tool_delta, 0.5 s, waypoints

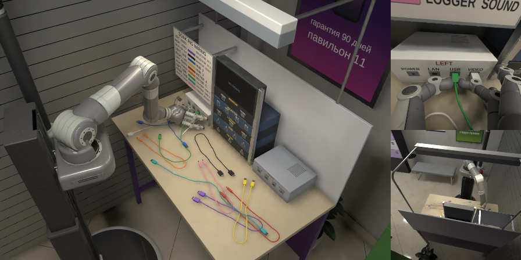R -8 1294 1507, 81 39 43, 48 -2 -88, 8, tips 0 -17 158, 30 95 176, 0 14 161, -30 94 177. Camera 1338, 0 69 73, 100 0 0

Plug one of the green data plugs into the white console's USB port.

R500501499500500500501t500497499i500520488m500502499r500521488
